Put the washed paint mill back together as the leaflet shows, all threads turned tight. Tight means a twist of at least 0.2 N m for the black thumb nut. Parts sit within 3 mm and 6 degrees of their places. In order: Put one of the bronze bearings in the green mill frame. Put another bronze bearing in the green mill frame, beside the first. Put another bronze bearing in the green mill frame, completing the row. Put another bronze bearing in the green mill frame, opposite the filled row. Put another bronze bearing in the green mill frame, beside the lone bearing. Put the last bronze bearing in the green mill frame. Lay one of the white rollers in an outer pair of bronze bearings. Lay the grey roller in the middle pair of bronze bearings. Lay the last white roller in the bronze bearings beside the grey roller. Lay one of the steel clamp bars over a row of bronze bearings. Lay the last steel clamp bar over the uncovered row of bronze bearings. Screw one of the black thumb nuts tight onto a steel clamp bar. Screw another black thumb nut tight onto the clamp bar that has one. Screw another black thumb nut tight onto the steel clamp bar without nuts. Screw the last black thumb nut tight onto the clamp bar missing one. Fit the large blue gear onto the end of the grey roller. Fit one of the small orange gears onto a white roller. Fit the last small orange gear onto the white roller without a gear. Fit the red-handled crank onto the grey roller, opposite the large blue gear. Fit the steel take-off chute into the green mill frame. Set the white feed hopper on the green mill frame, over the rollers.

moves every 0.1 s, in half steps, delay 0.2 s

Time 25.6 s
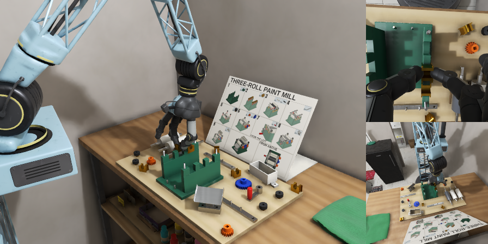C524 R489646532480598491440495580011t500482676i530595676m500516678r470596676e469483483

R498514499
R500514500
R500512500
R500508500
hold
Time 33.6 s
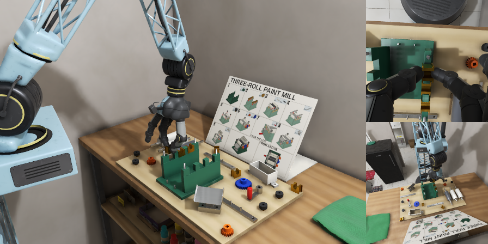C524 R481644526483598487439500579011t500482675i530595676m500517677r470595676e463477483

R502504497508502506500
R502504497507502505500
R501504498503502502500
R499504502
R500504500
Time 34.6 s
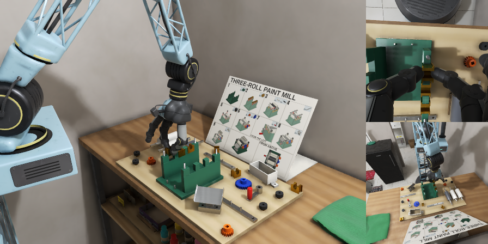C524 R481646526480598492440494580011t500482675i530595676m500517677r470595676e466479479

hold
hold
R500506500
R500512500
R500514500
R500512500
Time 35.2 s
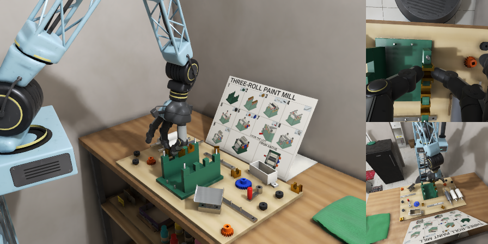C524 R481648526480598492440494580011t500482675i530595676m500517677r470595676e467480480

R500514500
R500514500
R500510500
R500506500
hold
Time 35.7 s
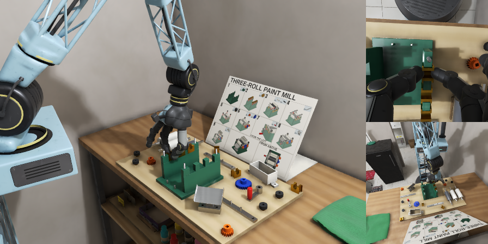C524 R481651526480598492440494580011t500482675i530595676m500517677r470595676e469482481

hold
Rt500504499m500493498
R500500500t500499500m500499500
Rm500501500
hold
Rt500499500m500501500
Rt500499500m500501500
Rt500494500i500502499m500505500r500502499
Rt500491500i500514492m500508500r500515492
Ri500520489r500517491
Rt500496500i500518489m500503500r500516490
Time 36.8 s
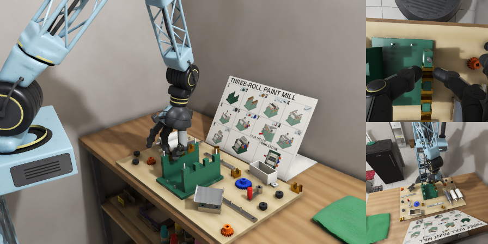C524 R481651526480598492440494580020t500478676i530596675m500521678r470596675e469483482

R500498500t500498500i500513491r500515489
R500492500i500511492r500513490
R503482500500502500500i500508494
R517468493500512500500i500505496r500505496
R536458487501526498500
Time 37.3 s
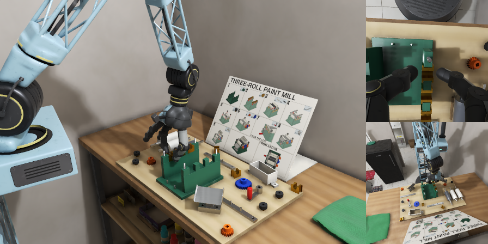C524 R481651526480598492440494580031t500472676i530620661m500526678r470620661e469482481

R561462479501552498500i500502498
R576472475500572497500
R580482473500580497500
R574486474501582496500
R569490478499582494500
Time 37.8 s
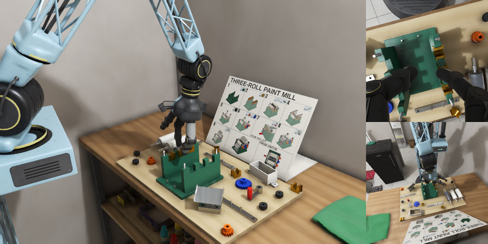C524 R493642522480598499472495596031t500472676i530623659m500526678r470625657e465478474

R565494480498582496500
R563496481498580496500i500503497
R561494479498580496500
R558496480498582496500
R559498483497582498500
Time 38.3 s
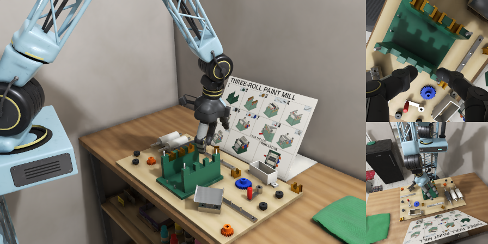C524 R513639517488599511548496587031t500472676i530623659m500526678r470625657e464477473

R556500483497580498500
R556500483495580497500
R555502485494580498500
R556506486496580499500
R555508485496582499500
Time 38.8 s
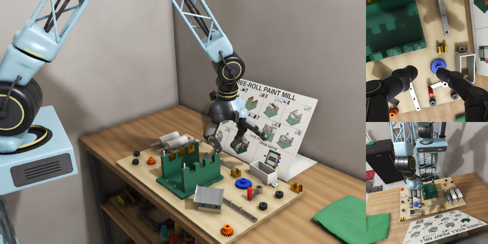C524 R529639511499599513596497528031t500472676i530622659m500526678r470625657e464478480

R556508483496582502500
R555510485496580502500
R556514486496580502500
R555518485496580502500
R558520484496580502500
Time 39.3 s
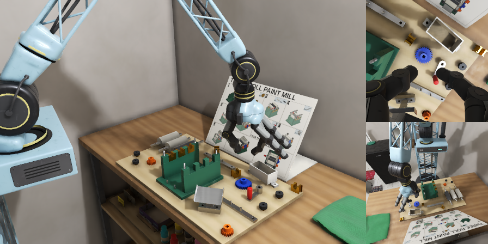C524 R545641507505600507588499452031t500472676i530622659m500526678r470625657e467483494

R559522483498582503500
R560526484498582503500
R560530484499580502500
R562532482500580503500
R565538480500582503500
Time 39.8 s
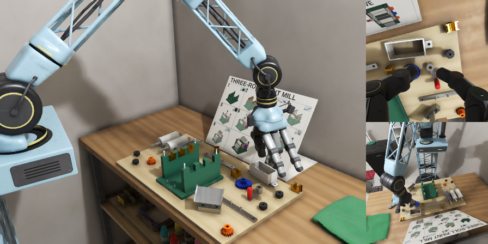C524 R561646502503600500528499404031t500472676i530622659m500526678r470625657e475497509

R567542478502580501500
R558544484502568501500
R545538485502552501500
R532534489501534498500
R519528494501520498500
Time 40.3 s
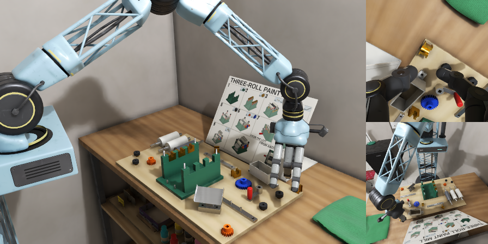C524 R579658497499600500452499412031t500472676i530622659m500526678r470625657e488522516

R510518497
R504510498501502498500
hold
R500500500
hold
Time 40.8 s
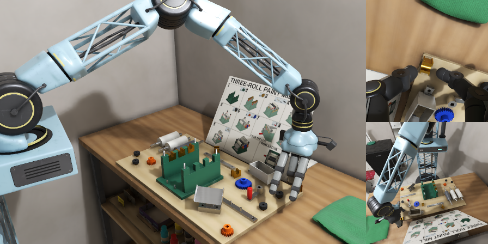C524 R583663496500600500440500420031t500472676i530622659m500526678r470625657e491527515

hold
R499506502
R499514502499498502500
R500522503499496502500
R500524503
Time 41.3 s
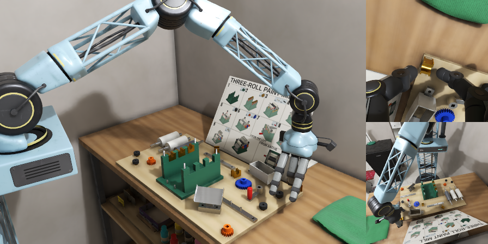C524 R583665496500600500441500419031t500472676i530622659m500526678r470625657e491528515

R499522502
R498518499
R501512498
R501506498
hold
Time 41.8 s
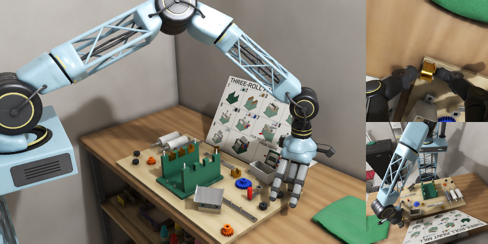C524 R583670497499600500442499418031t500472676i530622659m500526678r470625657e493531515

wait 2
Rt500503500i500502498m500497500
Rt500505500m500496500
Rm500496500
Rt500504500i500503497m500496500
Rt500504500m500496500
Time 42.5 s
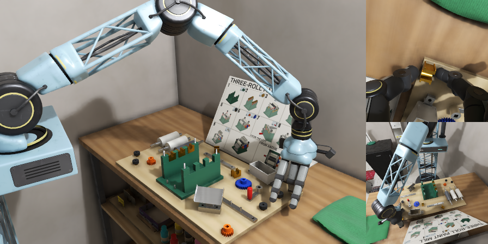C524 R583670497499600500442500419024t500475676i530621660m500523678r470625657e493531515

Rt500504500m500496500
Rt500504500m500501500
Rt500501499m500498499
Rt500504498i500502499m500492497r500496503
Rt500507497i500497502m500485495r500493506
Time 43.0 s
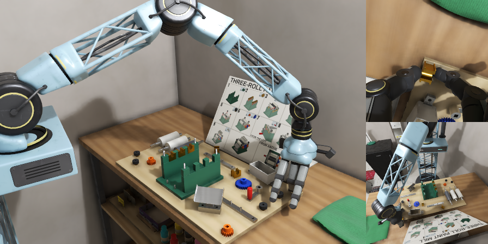C524 R583670497499600500442500419019t500479676i530621660m500521678r470625657e493531515

Rt500508497i500493506m500486495r500493506
Ri500492506r500492506
R500496500t500508497i500492506r500492506
R497488500i500492505r500492506
R492468501500496500500i500492505r500492505
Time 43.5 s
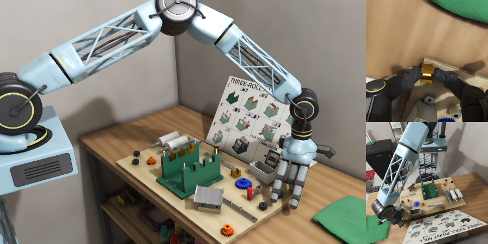C524 R583670497499600500442500419013t500480675i530614666m500517677r470615664e493531515

R484442506500490500500i500492505m500490497r500492505
R466420510500478500500i500492505r500492505
R445406515500464500500i500493504r500492505
R426404521499452502500
R413412527499444502500
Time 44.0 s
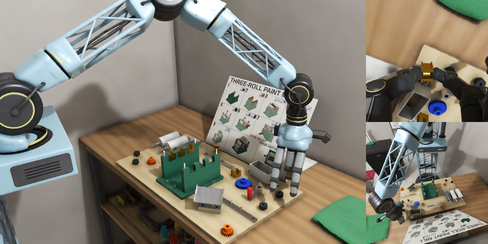C524 R577657498500600500452500412011t500481675i530602673m500516677r470603672e488521515

R402428531499440502500
R392444532499438502500i500498501
R385460534500436503500
R383476535500438503500
R380490535499440502500
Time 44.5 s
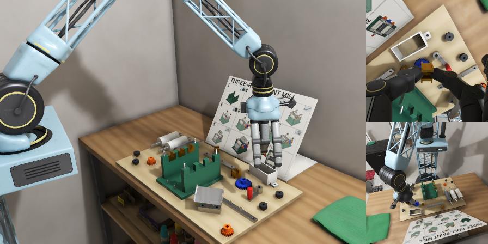C524 R552637506501600500505500400011t500481675i530599675m500516677r470599675e467493513

R379500537499442502500
R391512533499452502500
R414524525499466502500
R444530517500478503500
R471530509500486503500
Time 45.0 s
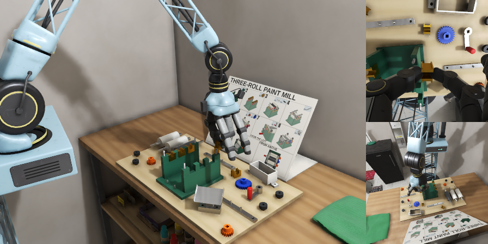C524 R521637515501600500553499415011t500481675i530598675m500516677r470599675e450477509

R489526502500492503500
R497516500
R500508500
R500502500500500500500
hold
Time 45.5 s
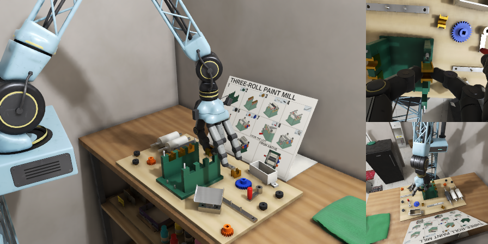C524 R515643516500600500561500421011t500481675i530598675m500516677r470599675e451478509

hold
hold
R497500500493500495500
R496504502487500491500
R497504505490500493500
R499504502
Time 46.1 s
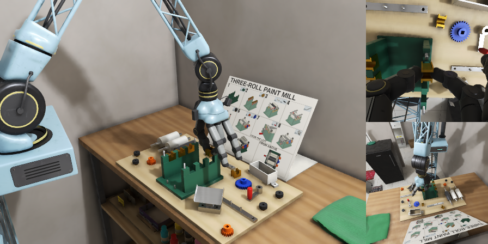C524 R515644516502600497561497421011t500481675i530598675m500516677r470599675e450478511

R501504496
R498504499
R499504502
R500504500
R500504500
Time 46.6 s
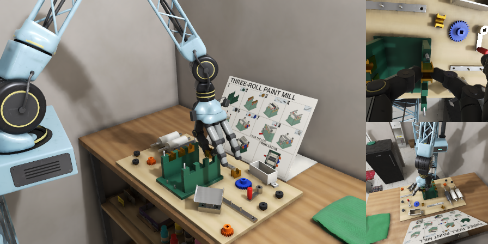C524 R515645516504600494561493421011t500481675i530598675m500516677r470599675e448479515

R500504500
hold
hold
hold
R500506500
R500512500
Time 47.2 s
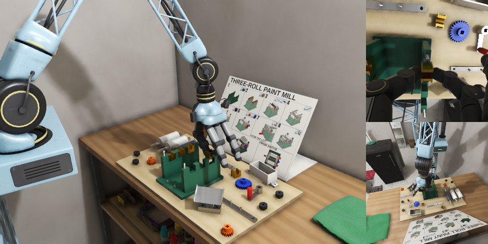C524 R515646516504600494561493421011t500481675i530598675m500516677r470599675e449480516

R500514500
R500514500
R500514500
R500514500
R500510500
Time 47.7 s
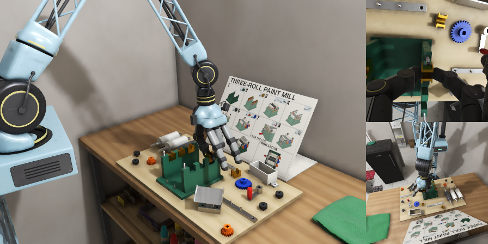C524 R515649516504600494561493421011t500481675i530598675m500516677r470599675e451481516

R500506500
hold
hold
R498500499
hold
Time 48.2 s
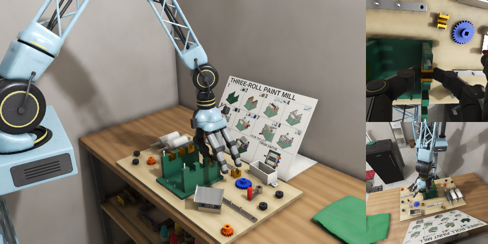C524 R515651517504600494561493421011t500481675i530598675m500516677r470599675e453483517

Rt500506498m500493497
Rt500502499m500497499
R500498500t500499500m500501500
hold
Rt500499500m500501500
Rt500499500m500501500
Rt500496500m500503500
Rt500493500i500509495m500507500r500509495
Rt500494501i500516491r500514491
Ri500520487r500514491
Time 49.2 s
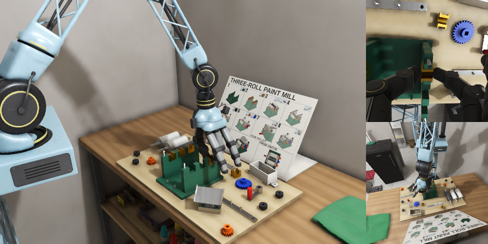C524 R515651516504600494561493421016t500479675i530598675m500519677r470599675e453483517

Rt500500501i500519486m500500501r500519486
R500492500t500502500i500511491m500496500r500513490
R503482500t500501500i500508493m500500501r500509492
R506462502498502499500m500500501
R518448505i500502498m500501500r500504497
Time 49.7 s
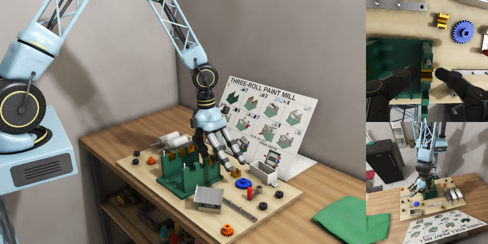C524 R515650516504600494561493421025t500474676i530622660m500522678r470622660e451482516

R552454517498506499500r500505496
R582480526496510499500r500503497
R584532527494512498500i500503498
R564576523493510495500
R544586511496508495500i500502498r500503497
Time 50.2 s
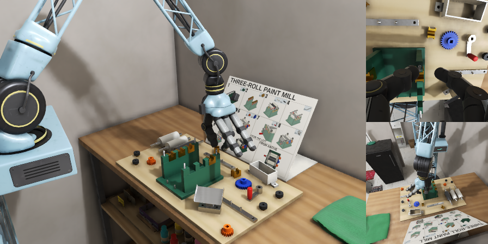C524 R525641519505600492557491419025t500474676i530623659m500523678r470625657e450482519

R527574507498506496500i500501499
R512554504500504497500
R505538503500502497500
R502522501
R500512500
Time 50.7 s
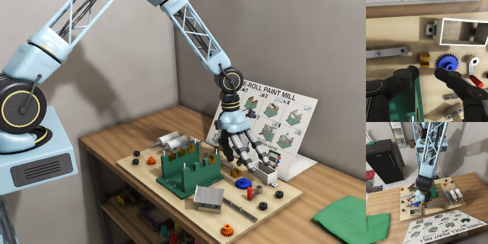C524 R536659523506599488551486415025t500474676i530625657m500523678r470622659e462499530

hold
hold
hold
R501512498
R502522497
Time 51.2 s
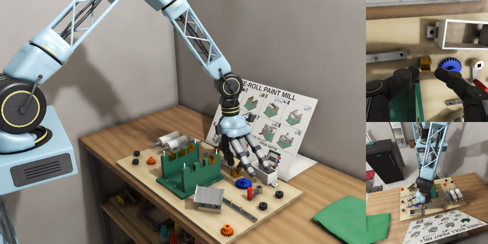C524 R537663523507599488551486415025t500474676i530625657m500523678r470622659e463501531

R501528498
R500526497
R498518499
R500512500
hold
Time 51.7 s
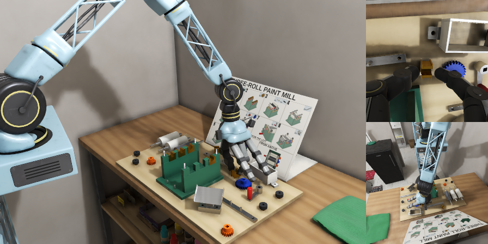C524 R537668523507599487551486415025t500474676i530625657m500523678r470622659e466505531

hold
hold
Rt500501500m500499500r500502498
Rt500504500m500496500
hold
Rt500504500m500496500r500503497
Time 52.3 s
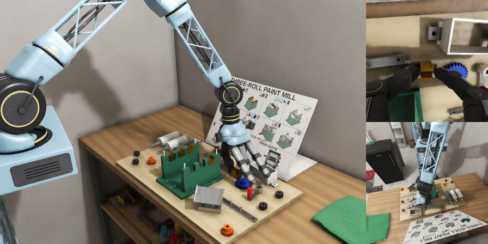C524 R537669523507599488551486415023t500475676i530625657m500522678r470622660e466506531

Rt500504500m500496500
Rt500504500m500496500
Rt500504500m500496500
Rt500501499m500498499
Rt500504498i500496503m500494497r500502498
Rt500507497i500493506m500489495r500498502
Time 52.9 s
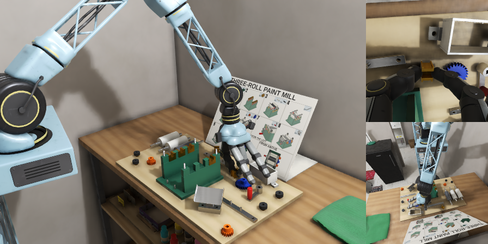C524 R537669523507599488551486415014t500480676i530625657m500518678r470621660e466506531

Rt500508497i500493506m500488495r500494505
Ri500492506r500492506
Ri500492506r500492506
R500492500i500492506r500494504
R498482499t500506498i500492505m500492497r500494504
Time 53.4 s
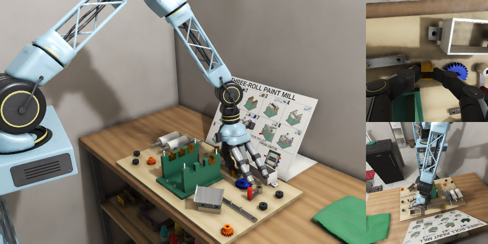C524 R537669523507599488551486415011t500481675i530615664m500516677r470614666e467506531

R494458498502500501500t500503499i500492505m500496499
R491436496502498501500i500492505
R481410489503496502500t500504499i500493504
R469396485507494505500m500493498
R456392479508492506500t500506498i500496502m500492497r500499501
